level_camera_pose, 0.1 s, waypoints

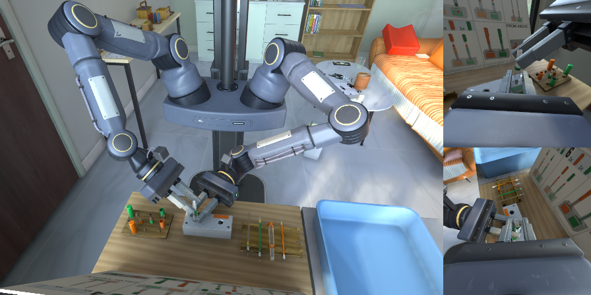R -73 521 423, 73 61 -29, -37 0 -93, 22. L -66 565 425, -58 17 -79, -81 0 59, 22. Base. Camera 1401, 0 62 78, 100 0 0
R482630356573561471463500407022 L483641356442517421419500559022 B500500500

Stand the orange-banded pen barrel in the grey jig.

R481629356573562470462500408022 L484641357441518421420500560022 B501500500
